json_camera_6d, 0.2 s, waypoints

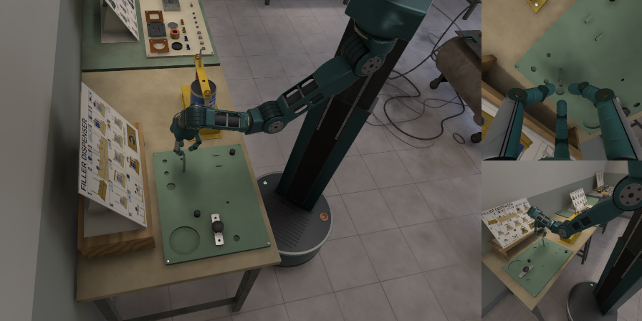R -208 -47 1313, -13 59 80, 55 71 -43, 26, tips 0 -21 152, 19 11 152, -18 10 152. Base. Camera 1974, 13 -59 -80
{"arm": {"position": [-0.208, -0.047, 1.313], "rotation": [0.822, -0.387, 0.417, 0.554, 0.710, -0.435], "gripper": 0.026, "thumb": [0.000, -0.021, 0.152], "index": [0.019, 0.011, 0.152], "middle": [-0.018, 0.010, 0.152]}, "base": [0.000, 0.000, 0.000]}

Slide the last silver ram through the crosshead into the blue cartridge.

{"arm": {"position": [-0.208, -0.044, 1.317], "rotation": [0.821, -0.385, 0.421, 0.555, 0.708, -0.436], "gripper": 0.026, "thumb": [0.000, -0.021, 0.152], "index": [0.019, 0.011, 0.152], "middle": [-0.018, 0.011, 0.152]}, "base": [0.000, 0.000, 0.000]}
